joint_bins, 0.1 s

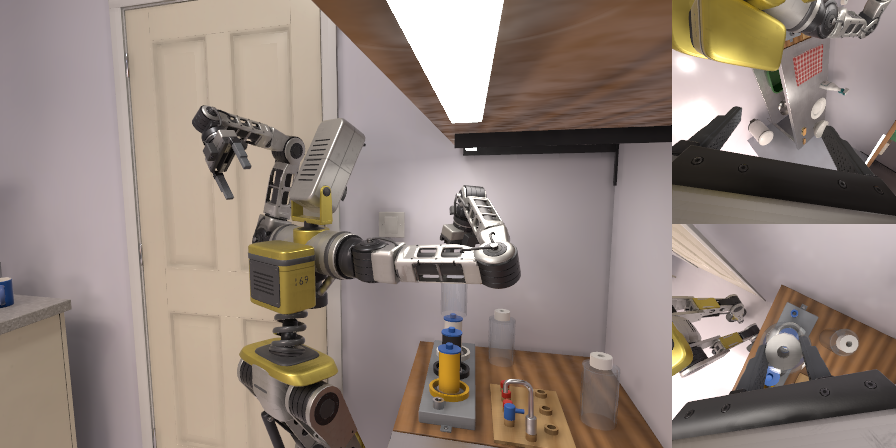R joints 99 77 -69 119 -65 96 -20, 352 -265 304, 13 32 -94, 93 -36 0, 42. L joints 166 -8 -3 93 131 -98 -9, -171 33 558, 2 -64 -76, -1 -77 64, 110. Torso joints 401. Base. Camera -757 -964 586, 67 73 -12, 73 -68 -2

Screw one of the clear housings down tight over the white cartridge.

123 130 126 131 124 122 126 82 128 128 128 128 128 128 128 255 128 128 128 128
